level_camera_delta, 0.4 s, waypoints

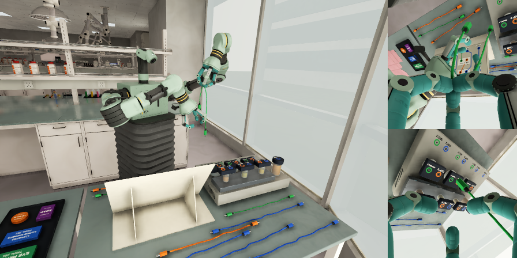R 30 293 926, 49 84 25, 75 -54 38, 39, tips 0 -28 133, 24 14 132, -24 14 132. L 49 110 978, -37 91 -19, 81 42 41, 0, tips 0 7 133, 5 -4 133, -7 -3 133. Base. Camera 658, 1 33 94, 100 -4 0

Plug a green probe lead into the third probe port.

R549561542502500501499t500501500i500499500m500499500 L501500500500500500514t500482484i479513477m523511478 B500500500
